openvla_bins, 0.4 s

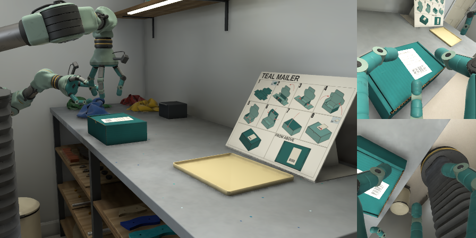R -250 -90 1252, 0 98 18, -88 9 -48, 79, tips 0 -48 147, 41 24 147, -41 24 146. L -353 -114 1492, 92 25 -31, -9 -64 -76, 60, tips 0 38 147, 33 -19 147, -33 -19 147. Base. Camera 330, 0 -98 -18

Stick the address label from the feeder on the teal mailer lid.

done
